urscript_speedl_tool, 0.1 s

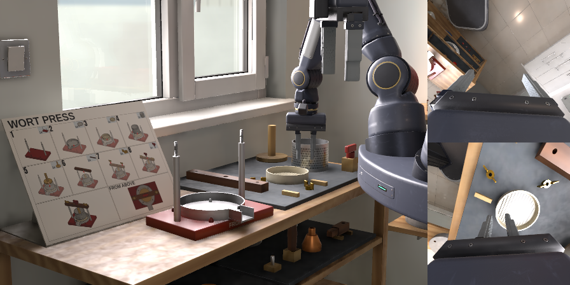R 262 399 1921, 0 100 -1, -99 0 15, 28. L 191 84 1038, 0 100 0, 12 0 -99, 110. Base. Camera 490, 0 18 98, 100 1 0

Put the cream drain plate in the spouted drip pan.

speedl(in_tool([-0.023, -0.025, 0.049, 0.00, 0.02, -0.08]), a=5) # right
rq_move(191) # right
speedl(in_tool([0.000, 0.000, 0.000, 0.00, 0.00, 0.00]), a=5) # left
rq_move(0) # left
set_base([0.000, 0.000, 0.00])
